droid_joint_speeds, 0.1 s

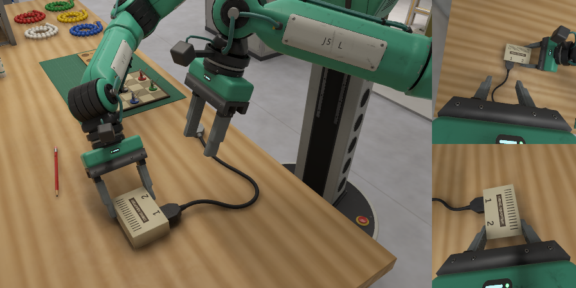R joints 57 22 -66 67 -99 58 -41, 725 -50 21, 16 56 -81, 96 -28 0, 70. L joints 72 28 -73 99 60 -88 51, 647 66 185, 33 -10 -94, -28 -96 0, 54. Torso joints 683. Camera 1019 412 559, -61 -51 -60, -64 77 0

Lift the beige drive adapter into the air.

[0.07, 0.05, 0.01, 0.13, 0.00, 0.08, 0.12, 0.46, -0.02, -0.07, -0.02, -0.09, -0.04, 0.03, -0.01, 0.51, 0.001]
